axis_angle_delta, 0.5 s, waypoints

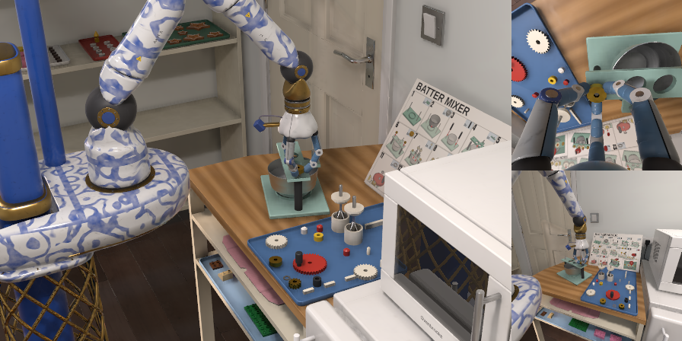R 465 -108 928, 0 -1 -100, 78 62 -1, 23, tips 0 -20 146, 18 9 146, -16 9 147. Base. Camera -266 -1564 1753, 35 82 -45, 91 -41 -4

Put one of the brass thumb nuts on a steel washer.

position: -0.2 -0.2 -0.1; rotation: 0.00 -0.01 -1.00 61.9; gripper: 0.9; thumb: 0.0 1.4 -0.6; index: -1.5 -1.0 -0.8; middle: 1.3 -1.2 -0.8
base: 0.0 0.0 0.0
